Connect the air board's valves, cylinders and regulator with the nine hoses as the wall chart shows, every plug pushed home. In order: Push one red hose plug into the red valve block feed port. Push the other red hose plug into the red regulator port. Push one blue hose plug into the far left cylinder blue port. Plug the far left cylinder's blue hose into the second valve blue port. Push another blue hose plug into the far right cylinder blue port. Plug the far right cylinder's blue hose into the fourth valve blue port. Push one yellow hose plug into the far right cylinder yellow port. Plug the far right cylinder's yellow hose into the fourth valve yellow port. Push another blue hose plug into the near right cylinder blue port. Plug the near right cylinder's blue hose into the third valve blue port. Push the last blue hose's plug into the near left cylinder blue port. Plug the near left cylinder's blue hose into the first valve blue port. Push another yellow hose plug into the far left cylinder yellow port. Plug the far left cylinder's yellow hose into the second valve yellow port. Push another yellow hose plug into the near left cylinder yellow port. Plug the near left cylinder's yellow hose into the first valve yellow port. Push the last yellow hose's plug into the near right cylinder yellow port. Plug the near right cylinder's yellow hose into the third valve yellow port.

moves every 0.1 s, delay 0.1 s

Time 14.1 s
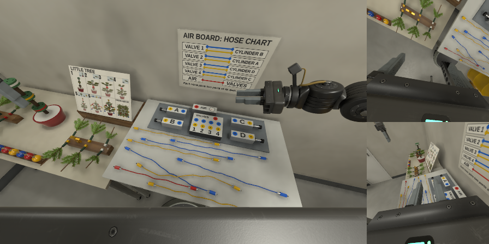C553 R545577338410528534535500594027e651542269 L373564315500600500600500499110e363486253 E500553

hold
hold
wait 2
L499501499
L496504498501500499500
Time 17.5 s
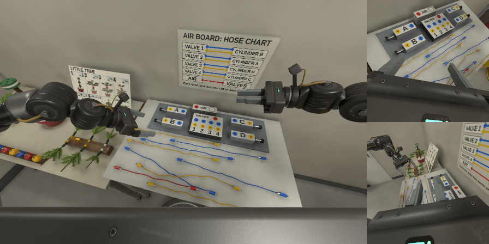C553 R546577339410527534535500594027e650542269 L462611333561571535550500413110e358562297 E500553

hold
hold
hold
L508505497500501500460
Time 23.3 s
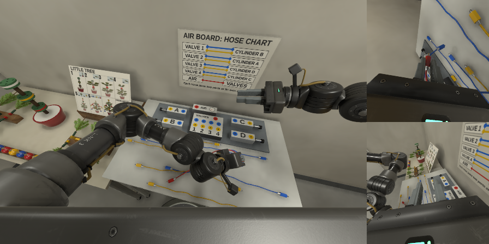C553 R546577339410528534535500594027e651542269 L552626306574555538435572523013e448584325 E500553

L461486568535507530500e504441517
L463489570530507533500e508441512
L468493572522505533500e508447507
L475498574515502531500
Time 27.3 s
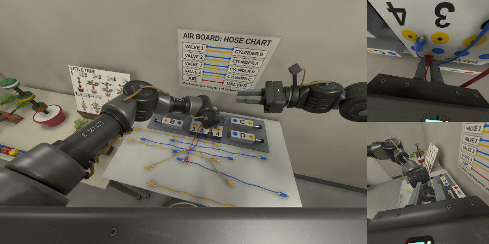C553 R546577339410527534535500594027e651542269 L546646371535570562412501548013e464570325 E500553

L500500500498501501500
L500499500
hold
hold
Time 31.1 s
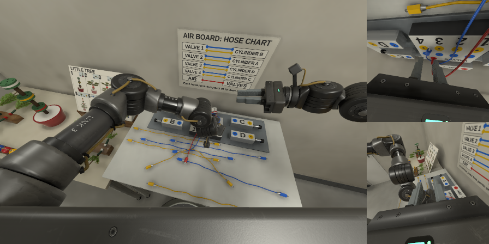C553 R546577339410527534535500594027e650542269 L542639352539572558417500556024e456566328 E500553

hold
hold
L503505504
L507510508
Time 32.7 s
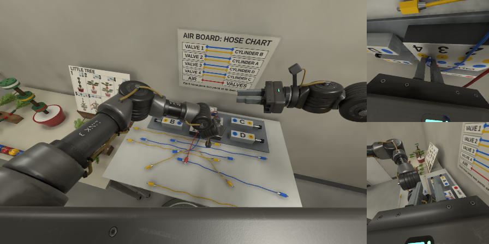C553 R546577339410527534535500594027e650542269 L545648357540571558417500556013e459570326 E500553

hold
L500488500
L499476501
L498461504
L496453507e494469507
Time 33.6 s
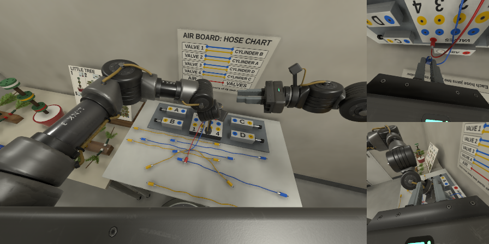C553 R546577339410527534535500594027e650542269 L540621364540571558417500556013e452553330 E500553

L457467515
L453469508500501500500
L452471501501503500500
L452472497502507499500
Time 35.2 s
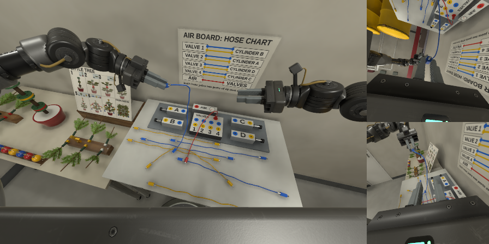C553 R546577339410528534535500594027e651542269 L480566344589539478524501597013e371541310 E500553

L482447472496534490500
L484445473496529491500
L488445476496522494500
L491446478497514496500
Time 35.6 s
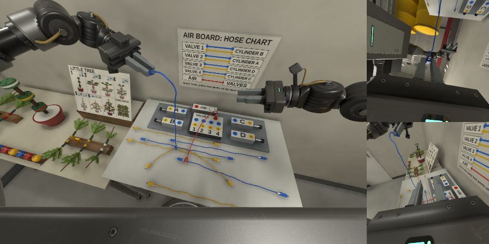C553 R546577339410527534535500594027e650542269 L473546334578528444558500581013e376533312 E500553

L494453482498507498500
L496461485
L497470490
L498478493
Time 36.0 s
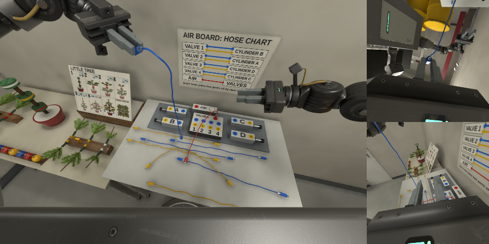C553 R546577339410527534535500594027e650542269 L471530328575526439563500577013e376529311 E500553

L499486496
L500492497
L500496499
hold
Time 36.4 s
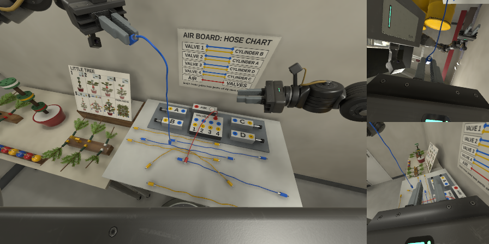C553 R546577339410527534535500594027e650542269 L471526326575526439563501577013e375529311 E500553

hold
hold
hold
hold
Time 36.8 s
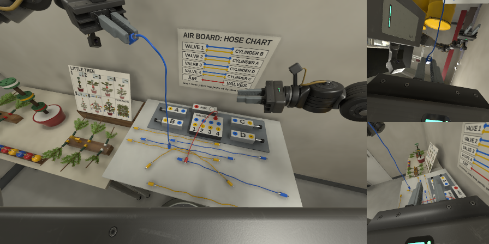C553 R546577339410527534535500594027e650542269 L471526327575526439563501577013e375529311 E500553

hold
L500501500
hold
hold
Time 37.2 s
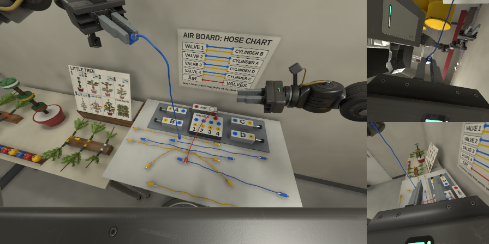C553 R546577339410527534535500594027e650542269 L471526327575526439563501577013e375529311 E500553

hold
hold
hold
hold
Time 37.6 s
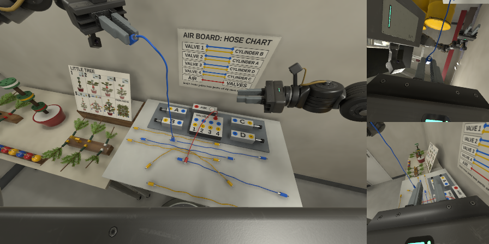C553 R546577339410527534535500594027e650542269 L471526327575526439563501577013e375529311 E500553

hold
hold
hold
hold
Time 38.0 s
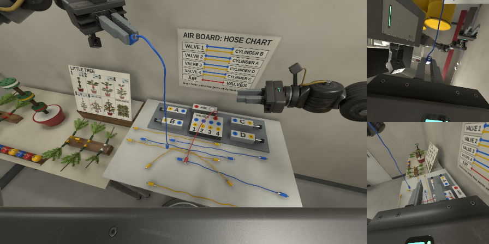C553 R546577339410527534535500594027e650542269 L471526327575526439563501577013e375529311 E500553

hold
hold
hold
hold
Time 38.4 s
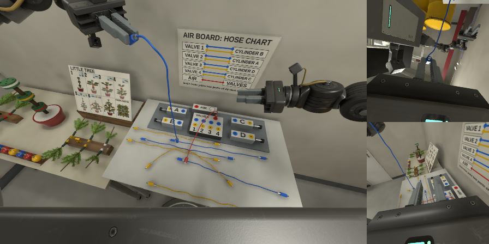C553 R546577339410527534535500594027e650542269 L471526327575526439563501577013e375529311 E500553

hold
hold
hold
hold
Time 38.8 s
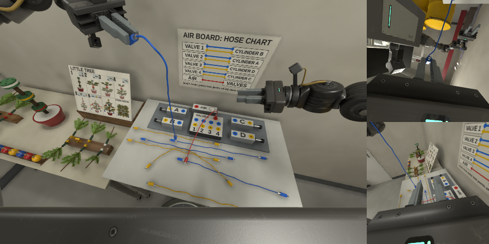C553 R546577339410527534535500594027e650542269 L471526327575526439563501577013e375529311 E500553

hold
hold
hold
hold
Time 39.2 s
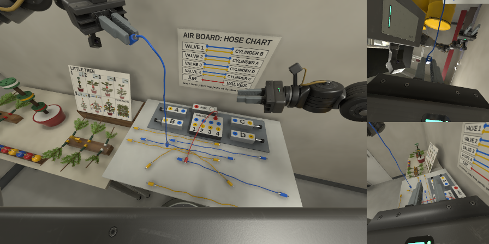C553 R546577339410527534535500594027e650542269 L471526327575526439563501577013e375529311 E500553

hold
hold
hold
hold
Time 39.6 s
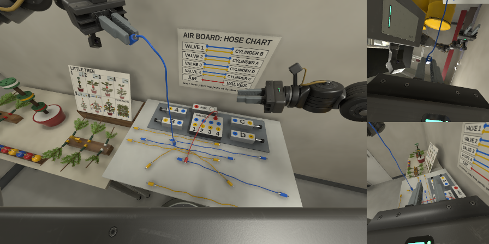C553 R546577339410527534535500594027e650542269 L471526327575526439563501577013e375529311 E500553

hold
hold
hold
hold
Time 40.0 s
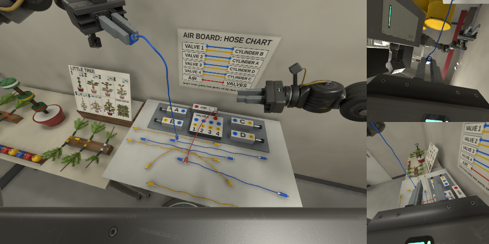C553 R546577339410527534535500594027e650542269 L471526327575526439563501577013e375529311 E500553

hold
hold
hold
hold
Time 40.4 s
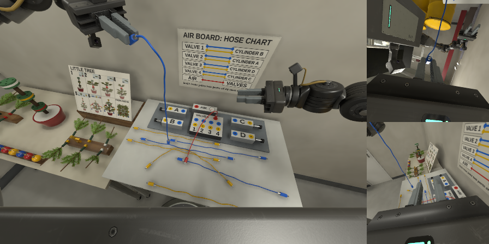C553 R546577339410527534535500594027e650542269 L471526327575526439563501577013e375529311 E500553

hold
hold
hold
hold
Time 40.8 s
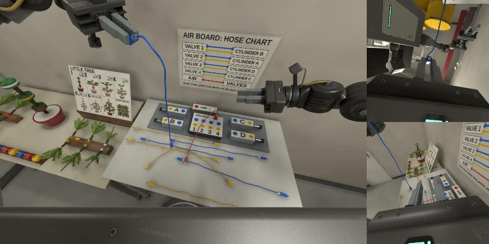C553 R546577339410527534535500594027e650542269 L471526327575526439563501577013e375529311 E500553

hold
hold
hold
hold
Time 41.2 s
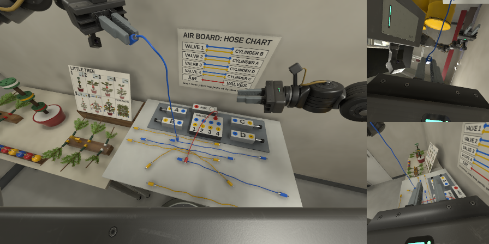C553 R546577339410527534535500594027e650542269 L471526327575526439563501577013e375529311 E500553

hold
hold
hold
hold
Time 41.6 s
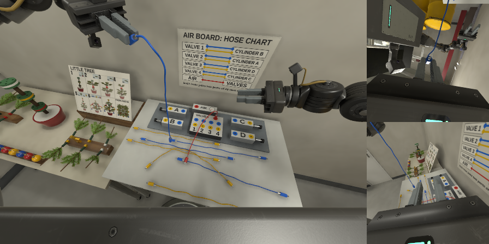C553 R546577339410527534535500594027e650542269 L471526327575526439563501577013e375529311 E500553

hold
hold
hold
hold
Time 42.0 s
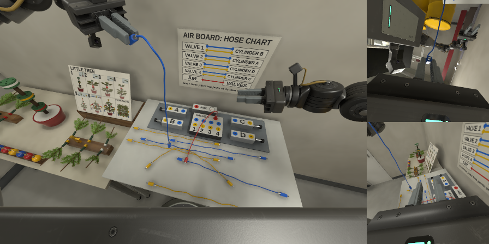C553 R546577339410527534535500594027e650542269 L471526327575526439563501577013e375529311 E500553

hold
hold
hold
hold
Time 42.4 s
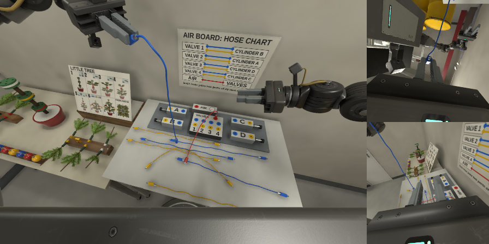C553 R546577339410527534535500594027e650542269 L471526327575526439563501577013e375529311 E500553

hold
hold
hold
hold
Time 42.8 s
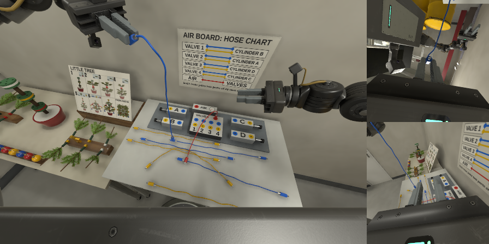C553 R546577339410527534535500594027e650542269 L471526327575526439563501577013e375529311 E500553

hold
hold
hold
hold
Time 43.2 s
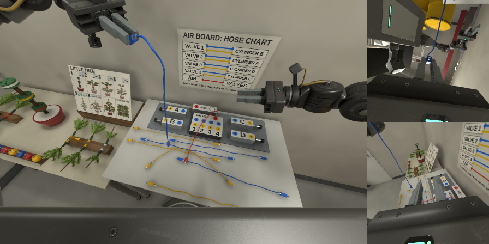C553 R546577339410527534535500594027e650542269 L471526327575526439563501577013e375529311 E500553

hold
hold
hold
hold
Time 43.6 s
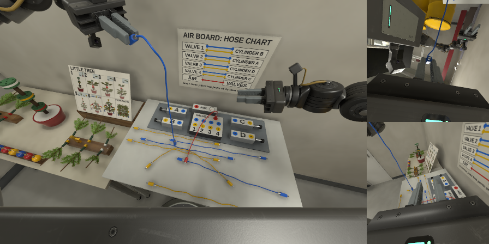C553 R546577339410527534535500594027e650542269 L471526327575526439563501577013e375529311 E500553

hold
hold
hold
hold
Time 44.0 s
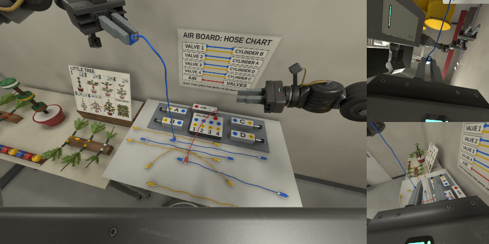C553 R546577339410527534535500594027e650542269 L471526327575526439563501577013e375529311 E500553

hold
hold
hold
hold
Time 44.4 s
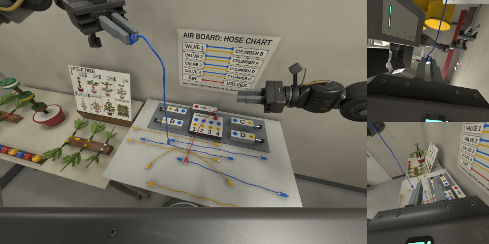C553 R546577339410527534535500594027e650542269 L471526327575526439563501577013e375529311 E500553

hold
hold
hold
hold
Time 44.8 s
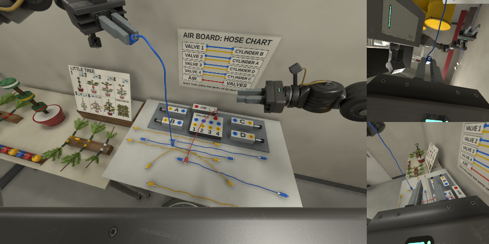C553 R546577339410527534535500594027e650542269 L471526327575526439563501577013e375529311 E500553

hold
hold
hold
L504500497
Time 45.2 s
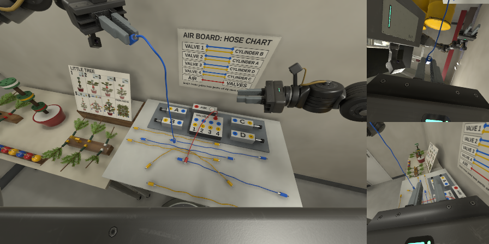C553 R546577339410527534535500594027e650542269 L471526327575526439563501577013e375529311 E500553

L509501494
L514501490
L517502488
L520502487
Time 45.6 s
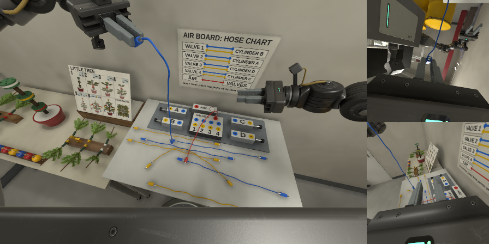C553 R546577339410528534535500594027e650542269 L475527323575526439563500577013e377531312 E500553

L522503486
L526503483
L530504480
L535504477
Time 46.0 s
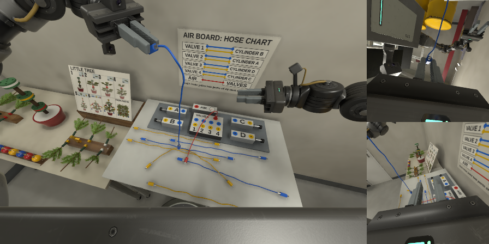C553 R546577339410528534535500594027e651542269 L485528317575526439563501577013e380534316 E500553

L539505475
L542506473
L543505472e527501514
L544505472
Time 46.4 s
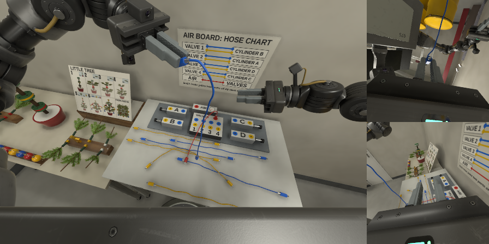C553 R546577339410528534535500594027e650542269 L501530307575526439564501577013e389537322 E500553

L544505471
L545506471
L545506471
L545507472
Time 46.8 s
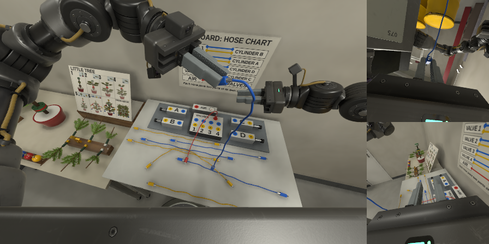C553 R546577339410528534535500594027e650542269 L518533295575526439563501577013e403537327 E500553

L544508471
L543509472
L542512472
L538518475
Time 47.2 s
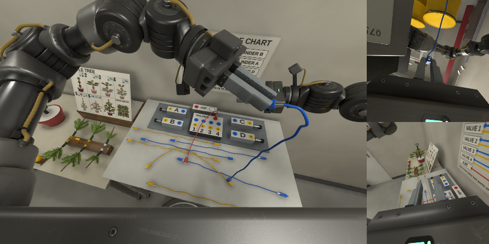C553 R546577339410527534535500594027e650542269 L535536284575526438564501577013e420537331 E500553

L533523477
L523526482
L515528485
L507529488e510516501
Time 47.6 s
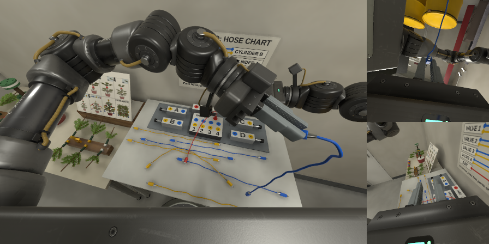C553 R546577339410527534535500594027e650542269 L545546276575526439563501577013e431542332 E500553

L503530490e505515501
L497534492e498519501
L491538495e492526501
L481541500
